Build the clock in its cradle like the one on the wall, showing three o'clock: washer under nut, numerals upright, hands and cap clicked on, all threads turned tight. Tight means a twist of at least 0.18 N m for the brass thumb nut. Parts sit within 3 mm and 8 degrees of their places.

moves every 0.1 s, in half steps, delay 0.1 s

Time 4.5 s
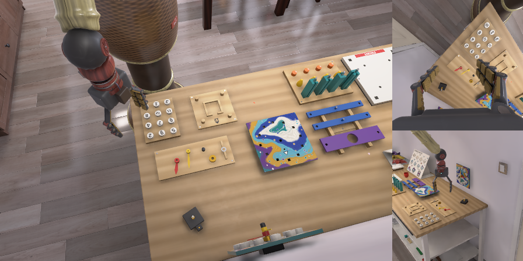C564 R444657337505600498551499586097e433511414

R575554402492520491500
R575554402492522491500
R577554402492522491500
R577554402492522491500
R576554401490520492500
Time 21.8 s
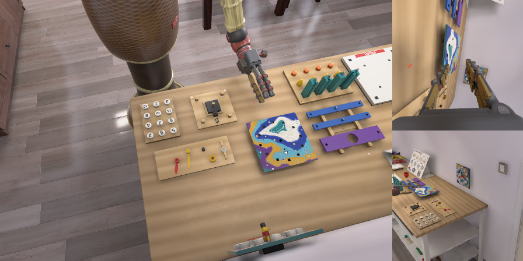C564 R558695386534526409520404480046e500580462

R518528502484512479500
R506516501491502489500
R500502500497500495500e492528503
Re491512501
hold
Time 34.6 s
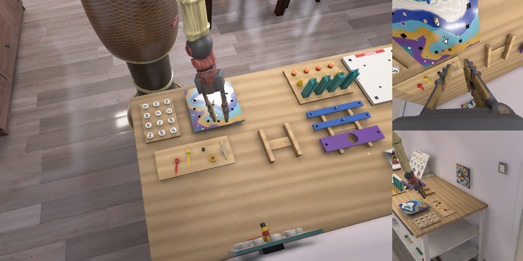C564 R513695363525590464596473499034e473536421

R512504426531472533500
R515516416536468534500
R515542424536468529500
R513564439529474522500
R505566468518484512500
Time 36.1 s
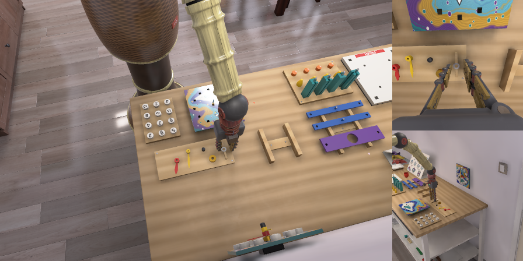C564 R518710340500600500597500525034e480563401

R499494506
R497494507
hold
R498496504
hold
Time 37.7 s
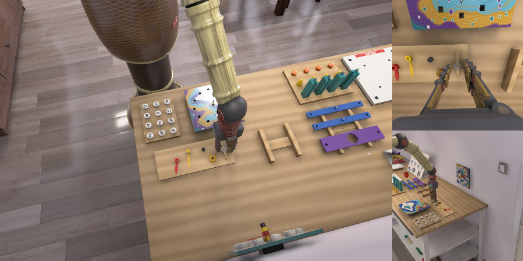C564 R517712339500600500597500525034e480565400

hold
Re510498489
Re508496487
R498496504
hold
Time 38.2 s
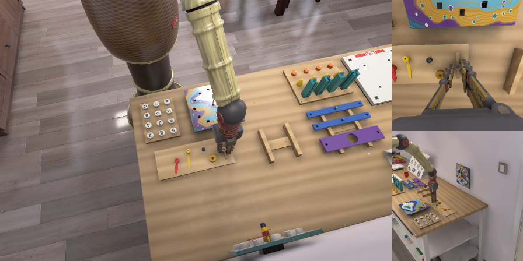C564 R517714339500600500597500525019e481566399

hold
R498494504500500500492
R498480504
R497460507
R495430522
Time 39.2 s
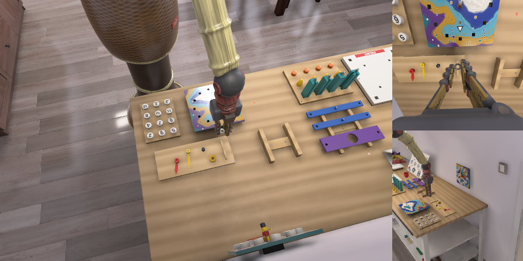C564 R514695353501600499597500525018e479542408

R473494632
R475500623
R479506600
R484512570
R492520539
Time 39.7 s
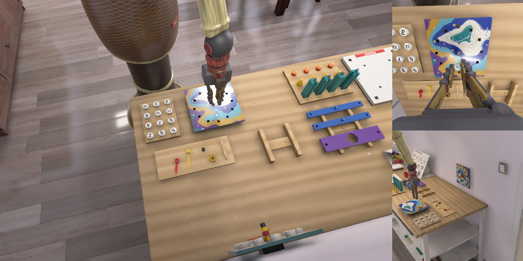C564 R508692383500600499597500525018e479529421

R496524517
R499518506
R498508501
hold
hold
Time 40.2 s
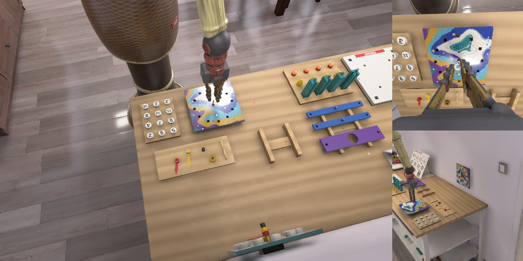C564 R507697388500600500597500525018e481532421

hold
hold
hold
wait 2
R499498503
hold
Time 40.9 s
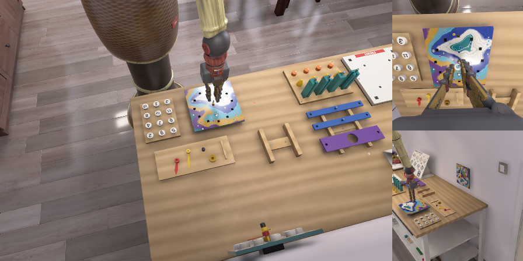C564 R507697388500600500597500525018e481532421

hold
R498496501
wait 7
R502502503
R505508504
R505516504
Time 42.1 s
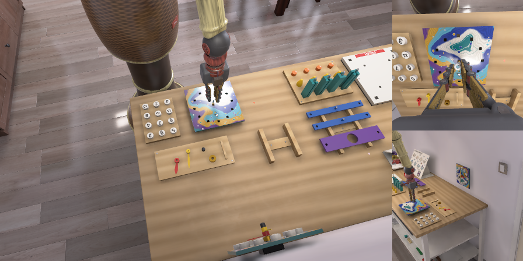C564 R507698388500600500597500525018e481532421

R501520502
R499522503
R497522502
R498522501
R498520501
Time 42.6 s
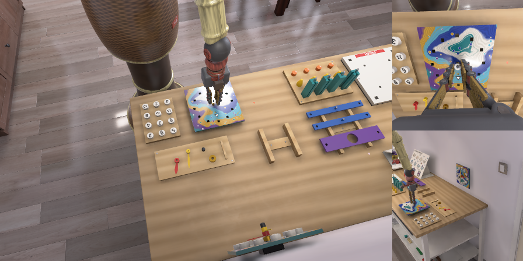C564 R508703388500600500597500525018e483537419

R499512503
hold
hold
hold
R499500503
R499504503
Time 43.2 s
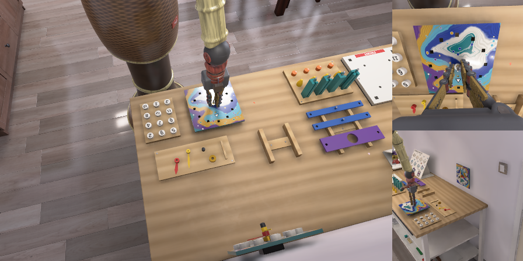C564 R508707388500600500597500525018e484540418

R499506503
R498504501499500498510
R498502501
hold
hold
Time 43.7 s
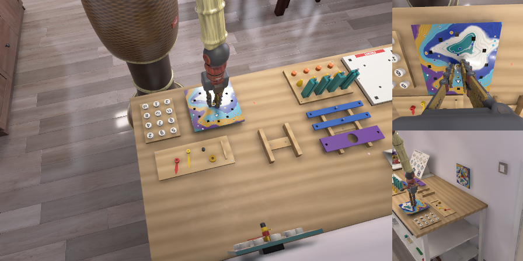C564 R508708388501600500597499525018e484541417

hold
hold
hold
hold
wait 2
R498480504
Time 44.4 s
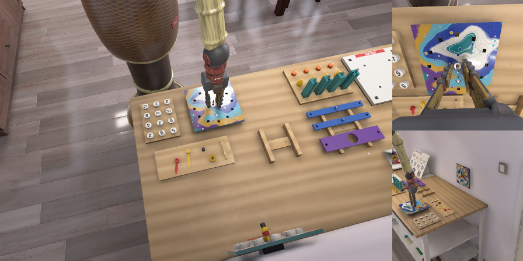C564 R508708388501600500597499525028e484541417

R498462504500500500512
R498440501
R498432497500496500500
R500446478500486500500
R498472456501470502500
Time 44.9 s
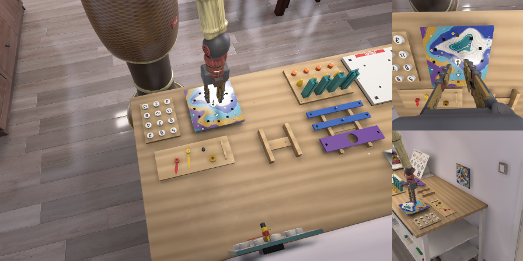C564 R508697387501600500596499527038e481533420

R496492424501452502500
R497498400500436500500
R497496385499428498500
R494496385498424501500
R494494385497422499500
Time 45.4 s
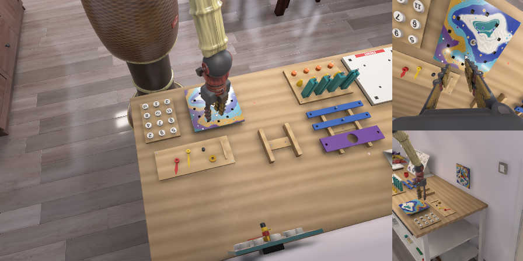C564 R507696365501600501573499569040e477537413

R495496386497422499500
R495504386497424499500
R496516391497428499500
R496542410497440499500
R495560434497456499500
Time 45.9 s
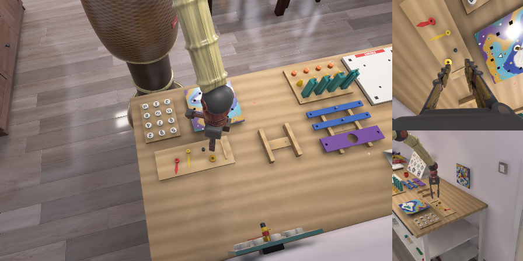C564 R506698336500600501516499599040e473550400

R498560468497476499500
R500538488496490500500
R499516503
R499506506497500499500
hold
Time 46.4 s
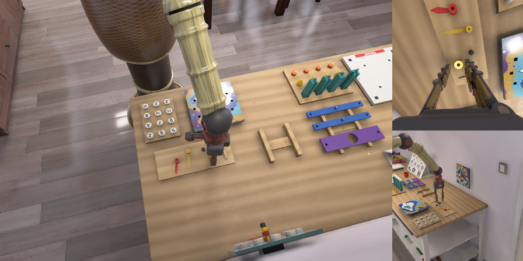C564 R506710329500600500501500600040e473564395

hold
hold
hold
hold
hold
hold
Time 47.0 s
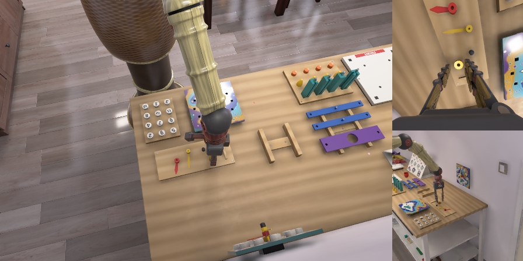C564 R506710329500600500501500600040e473564395

R499494506
hold
hold
hold
R499506503
R499514506
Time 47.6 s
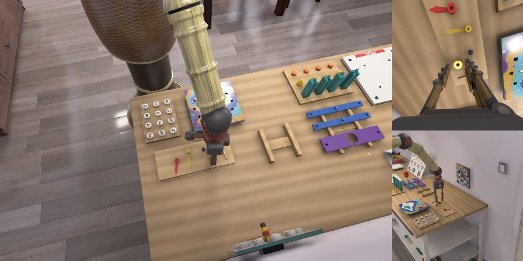C564 R506710329500600500501500600040e473564395

R500520507
R499516506500500500476
R498510504
hold
hold
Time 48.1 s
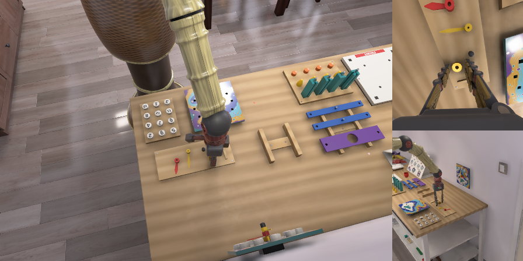C564 R506715330500600500501500600039e474568394

R499494503
hold
hold
hold
R499494503
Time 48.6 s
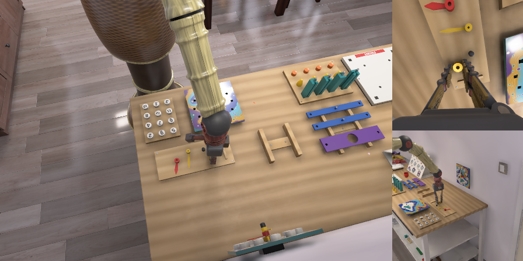C564 R506714330500600500501500600026e474568394

R499480503
R499462506500498500500
R499434517500486500500
R498416534500470500500
R502404554500450500500
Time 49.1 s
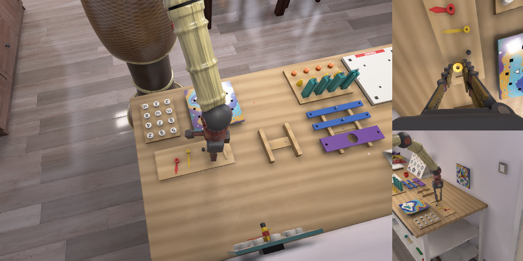C564 R506706332500600500495500600025e473562396

R500410574501432502500
R501434585501422502500
R500460588501418502500
R503484589503416501500
R503492586500416500500
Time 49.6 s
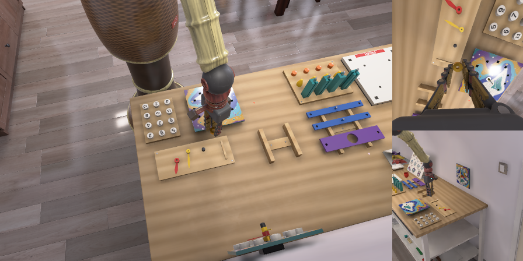C564 R507690350500600499439501579025e473540407

R500496588500416500500
R500496588500418500500
R500496588503418501500
R502496587501418502500
R501496585500418500500
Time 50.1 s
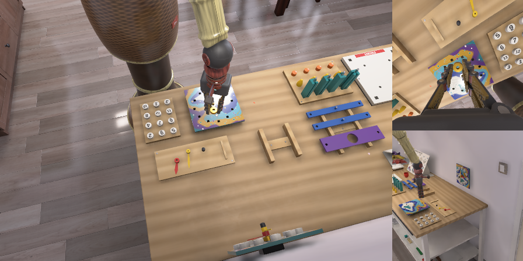C564 R507690372500600500402500519025e476532416

R501498583500422500500
R500506567502438499500
R500514548503456501500
R500520526502476499500
R499522510500490500500
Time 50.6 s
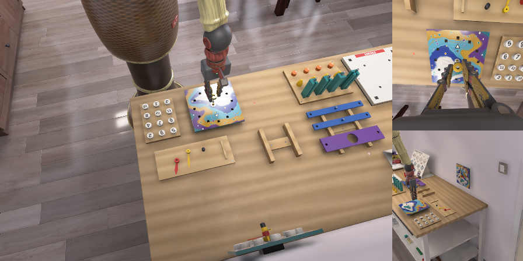C564 R508692388500600500406500465025e479528423

R498516504
R498506504
R499498503
hold
hold
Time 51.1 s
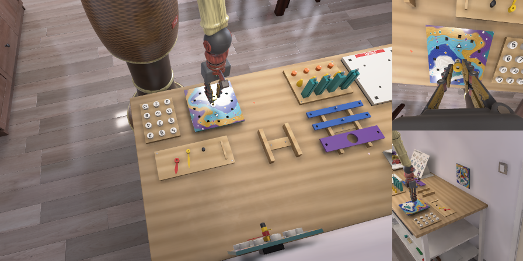C564 R508695388500600500407500464025e480531422

hold
hold
R498498501
hold
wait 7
R499502503
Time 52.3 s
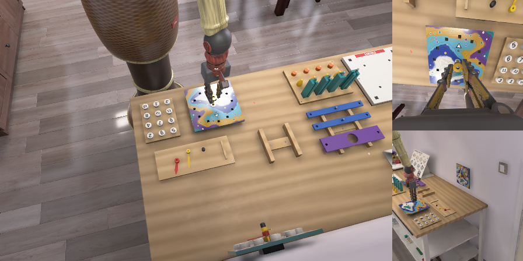C564 R508696388500600500407500464025e480531422

R499508503
R498516504
R499518503
R498520504
R499520503
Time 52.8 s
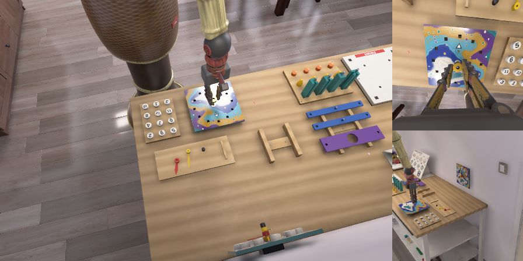C564 R508700388500600500407500464025e481534421

R499520503
R499520503
R498520504
R498518501
R498510501
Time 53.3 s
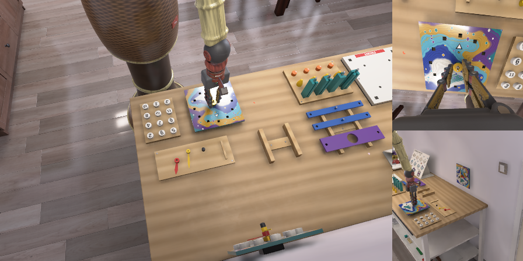C564 R508706388500600500407500464025e483539419

hold
hold
R498500501499548498500
R498502501499598498500
R498502501500628500500
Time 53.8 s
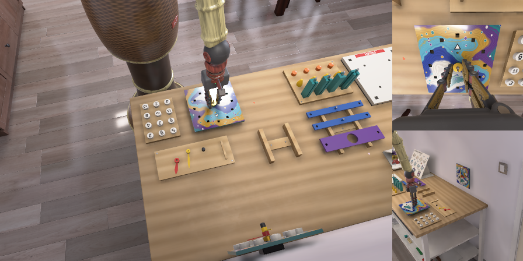C564 R508706388500600500402500483025e483540419

R498502504500630500500
R498502504502630499500
R498502504502630499500
R498502504502630499500
R499500506500628500500
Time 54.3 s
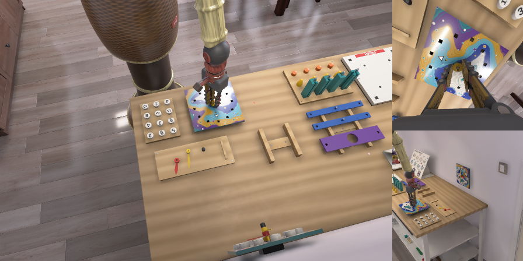C564 R508706388500600500440500580025e483540419

R499500506500628500500
R499502506500630500500
R499500506502630499500
R499500506502630499500
R500500504502630499500
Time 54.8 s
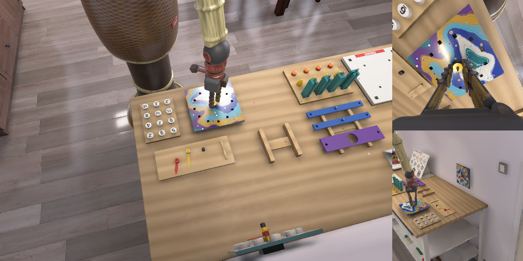C564 R508706388500600500544500590025e483540419

R500500504502630499500
R500500504501630497500
R500500504501630497500
R502500503502630499500
R502500503502630499500
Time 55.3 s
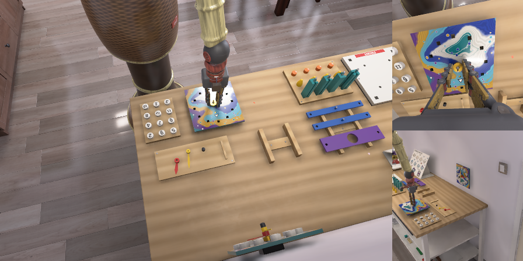C564 R508707388500600500600500500025e483540419

R502500503501630497500
R501500502499630498500
R501500502499630498500
R501500502499630498500
R501500502501630497500
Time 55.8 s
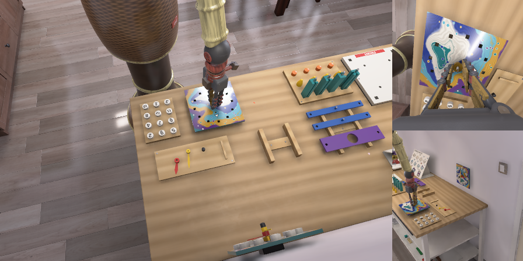C564 R508707388500600500545500411025e484540419

R500500500501630497500
R498500501499630498500
R498500501500622500510
R499500503500584500508
R499500503500534500500
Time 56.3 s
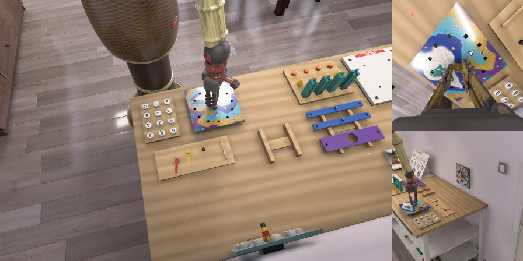C564 R508707388500600500444500417025e484540418

R499500503500464500500
R499498503500408500500
R499496503499378498500
R498496504499374498500
R498496504500374500500
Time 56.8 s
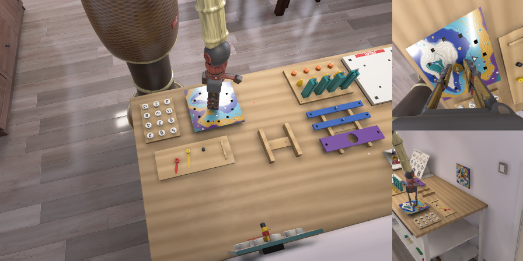C564 R508707388500600500494500400033e484540418

R498496501498372501500
R499496503498372501500
R498496504500372500500
R498496504500372500500
R498496501500372500500
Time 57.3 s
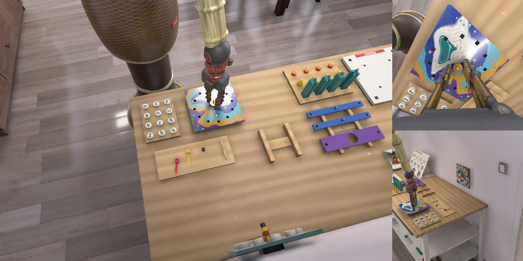C564 R508707389500600500586500450033e484540419

R498496501500372500500
R498496501500372500500
R498498504500374500500
R498498504499374498500
R497496502499372498500
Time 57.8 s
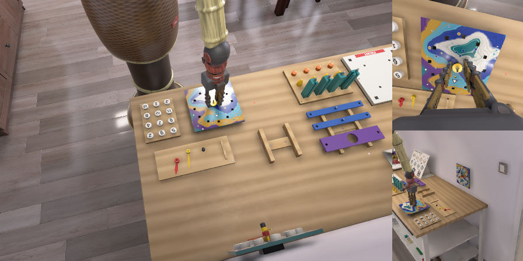C564 R508707389500600500584500554033e483540419

R497496502498372501500
R498496501498372501500
R499498503498372501500
R498498501500372500500
R498498501500372500500
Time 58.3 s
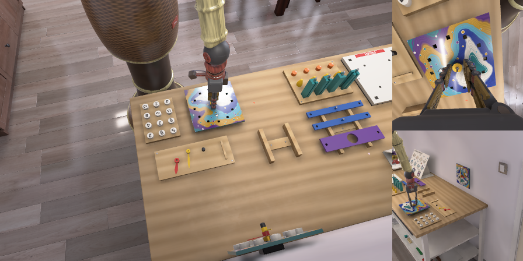C564 R508707388500600500490500599033e483540419

R498496501500374500500
R499496503500374500500
R499496503499372498500
R499496503499372498500
R499496503498372501500
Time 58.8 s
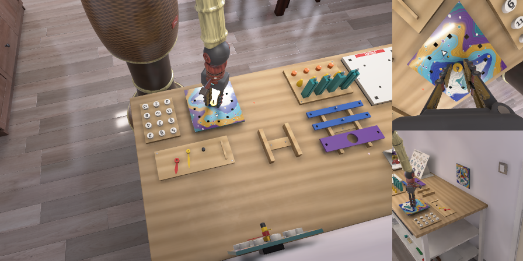C564 R508707388500600500407500536033e483541419

R501496502498380501485
R499496503500418500500
R498496501500460500500
hold
hold
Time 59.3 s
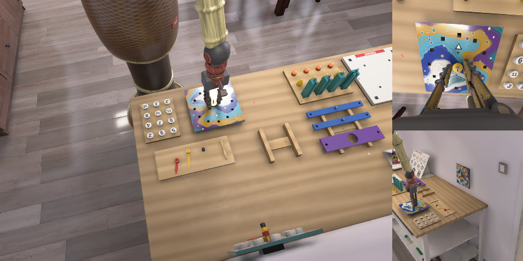C564 R508707388500600500406500466032e483541419

hold
hold
hold
hold
R499498503499548498490
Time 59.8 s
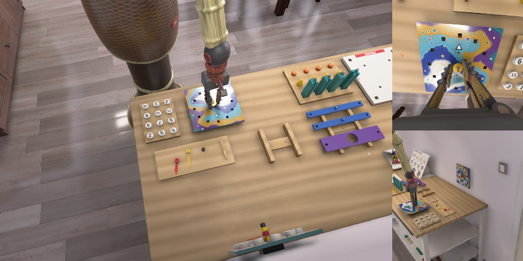C564 R508707388500600500406500466026e483541419

R498498504499598498500
R498498504500626500500
R498498504502626499500
R499498503502626499500
R498498504502628499500
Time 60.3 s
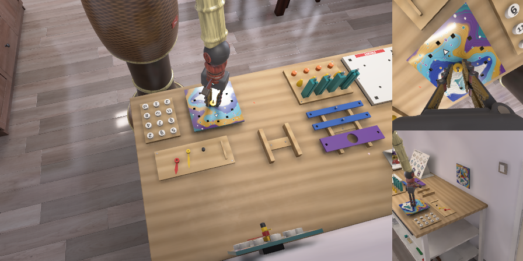C564 R508707388500600500413500549025e483541419

R498498504500628500500
R498498504500628500500
R498498504500628500500
R498498504502628499500
R500498504502626499500
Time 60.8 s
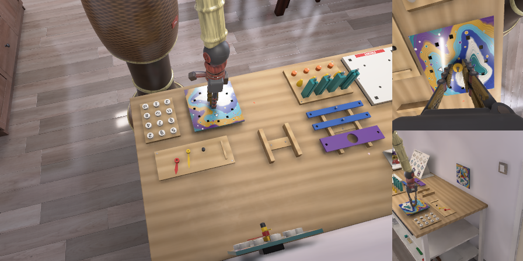C564 R508707388500600500504500600025e483541419

R500498504502626499500
R500498504500628500500
R500498504502628499500
R502498503502628499500
R501498502501628497500
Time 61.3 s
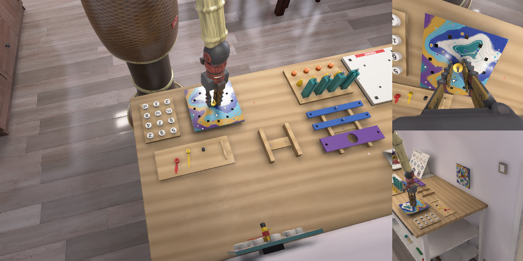C564 R508707389500600500591500542025e483541419

R501498502499628498500
R501498502499628498500
R503498501500626500500
R503498501501626497500
R501498502499628498500
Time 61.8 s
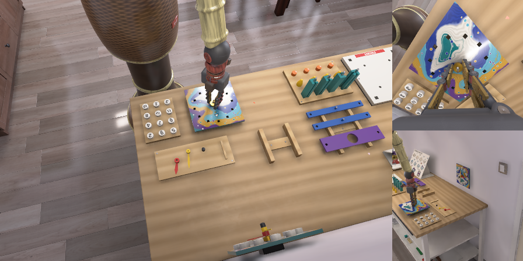C564 R508707389499600500579501439025e484541419

R500498500499628498500
R500498500500628500500
R500498500499628498500
R500498500499628498500
R500498500500620500510
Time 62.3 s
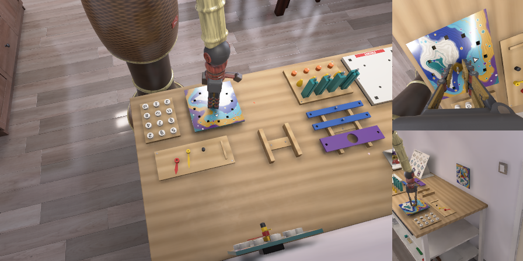C564 R508707389500600500481500402025e483541419

R498498501500582500508
R498498501500532500500
R498496501499462498500
R499496503499408498500
R498496504500378500500
